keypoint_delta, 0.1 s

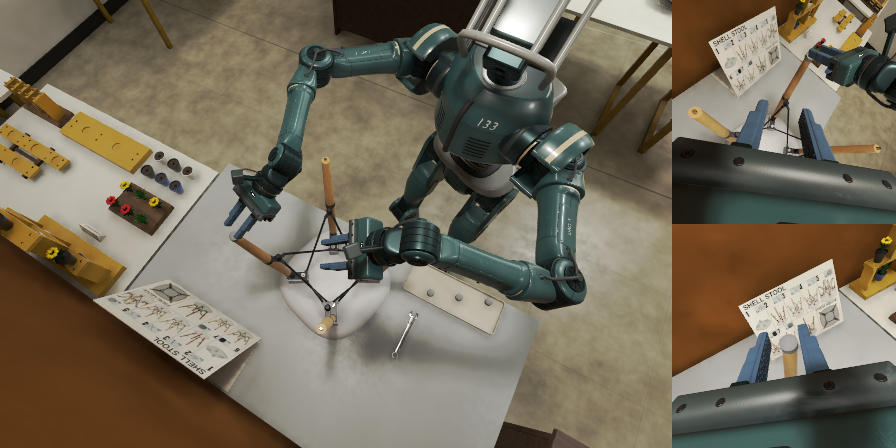R -292 794 345, -66 52 -54, -64 -1 77, 33. L -57 696 239, -78 62 13, 4 -16 99, 38. Base. Camera 2003, -5 91 40, 100 6 0

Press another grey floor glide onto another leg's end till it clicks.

R501497502499501500499501500 L517551494517512514504506514 B500500500
